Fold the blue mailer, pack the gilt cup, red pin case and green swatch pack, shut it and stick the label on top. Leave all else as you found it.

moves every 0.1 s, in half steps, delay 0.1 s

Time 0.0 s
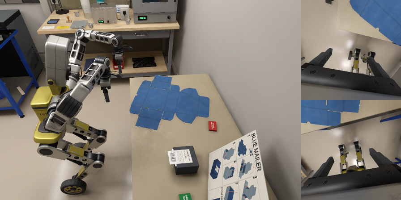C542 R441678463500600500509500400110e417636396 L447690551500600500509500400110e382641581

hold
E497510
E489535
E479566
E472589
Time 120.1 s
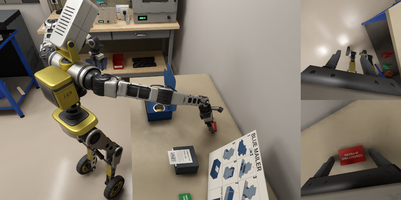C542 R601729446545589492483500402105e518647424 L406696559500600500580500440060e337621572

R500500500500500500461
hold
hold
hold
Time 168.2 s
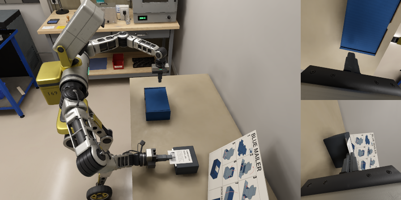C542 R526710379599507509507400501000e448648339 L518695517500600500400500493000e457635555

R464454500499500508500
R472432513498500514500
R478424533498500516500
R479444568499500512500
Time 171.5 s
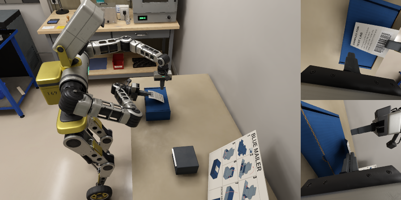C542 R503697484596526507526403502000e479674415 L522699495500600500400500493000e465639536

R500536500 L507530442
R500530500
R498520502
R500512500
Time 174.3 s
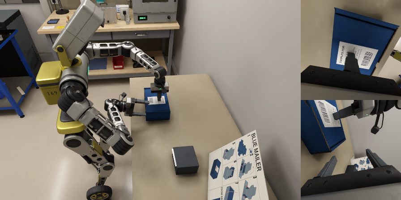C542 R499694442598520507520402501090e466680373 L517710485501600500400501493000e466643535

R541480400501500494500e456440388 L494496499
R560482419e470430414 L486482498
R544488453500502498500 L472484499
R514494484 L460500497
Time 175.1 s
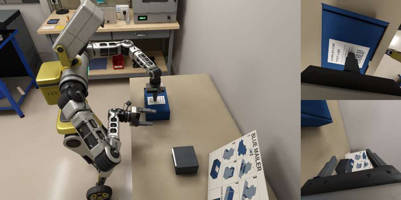C542 R508690428598517507517402501090e459668354 L510710485501600500400501493000e464643540

L494494499
L486482498
L470482496
L460498497
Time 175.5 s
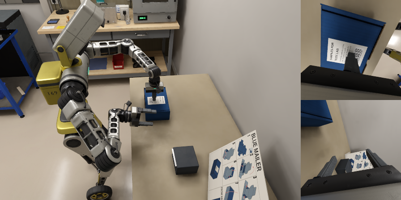C542 R508691428598518507518402501090e459668354 L506708484500600500400500493000e464641541

R500500500 L472518499
L490528499
L498520500
hold
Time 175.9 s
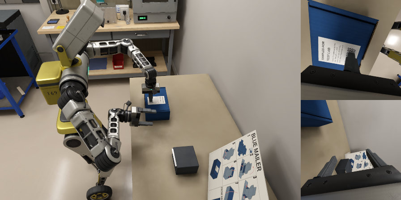C542 R508690428598517507517402501090e459668354 L503710484501600500400501493000e463642543

hold
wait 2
L499466512500498502540
L494426530500496502540
L493422560500484500540
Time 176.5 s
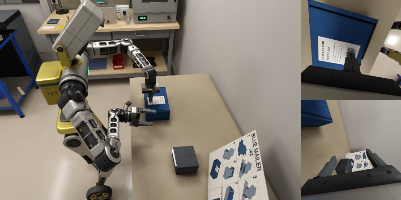C542 R508691428598518507518402501090e459668354 L503705486500600500400500492030e462639546

Re500500500 L485450589500472500540e461468570
L484470611500466500535e447476582
L481476619500466500500e440484581
L481476621500466502500e432488578
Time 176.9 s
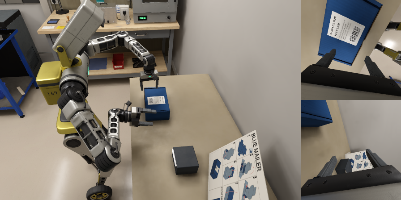C542 R508691428598518507517402501090e459668354 L499695505501600500404501473089e451633563

L481478623500466502500e431488568
L481478623502466500500
L482480615502468500500
L489486571500480500500
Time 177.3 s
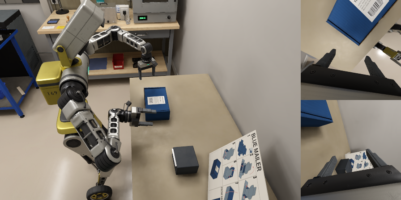C542 R508691429598518507518402501090e459668354 L495690531500600500414500449089e436632576

L497494526
hold
hold
hold
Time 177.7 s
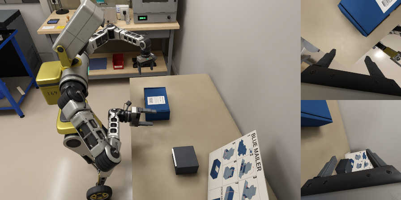C542 R508691428598518507518402501090e459668354 L494689537500600500417500444089e434632578

hold
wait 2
L500502500500498500500
hold
hold
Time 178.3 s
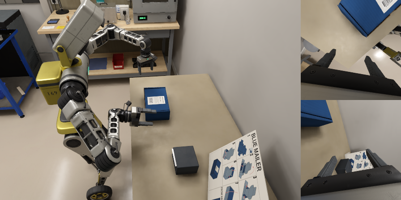C542 R508691428598518507518402501090e459668354 L494689537500600500417500444089e434632577

hold
hold
hold
hold
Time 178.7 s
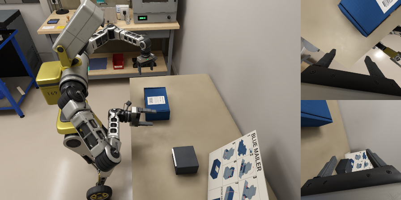C542 R508691428598518507518402501090e459668354 L494689537500600500417500444089e434632577

hold
hold
hold
hold
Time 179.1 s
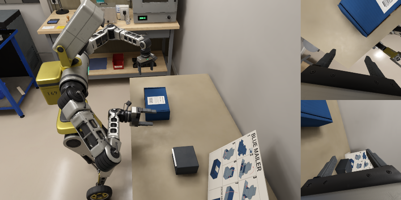C542 R508691428598518507518402501090e459668354 L494689537500600500417500444089e434632577

done
